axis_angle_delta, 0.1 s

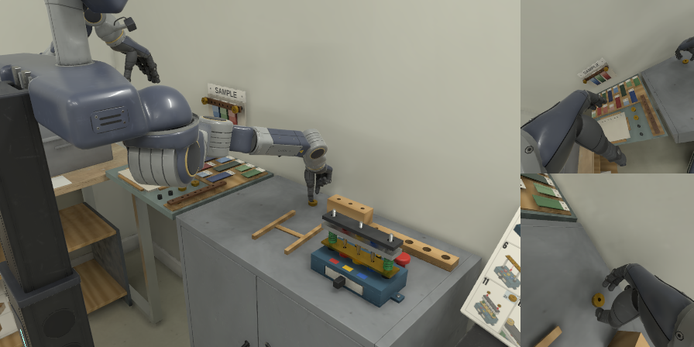R 685 -23 944, 0 0 -100, 86 51 0, 42, tips 15 18 124, 24 75 126, 6 75 125, -10 40 66, -22 39 60. L 323 331 1303, 0 -1 -100, -97 -26 0, 96, tips 15 12 123, 21 -106 124, 4 -106 125, -13 -107 122, -28 -104 102. Base. Camera -254 -840 1555, 60 69 -40, 74 -67 -2

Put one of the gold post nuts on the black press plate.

right position: 0.1 0.0 -0.3; gripper: 4.2; thumb: 0.0 0.0 0.0; index: 0.0 -0.1 -0.1; middle: 0.0 0.0 0.0; ring: 0.0 0.0 -0.1; little: 0.0 -0.1 0.0
left position: 0.0 0.0 0.0
base: 0.0 0.0 0.0
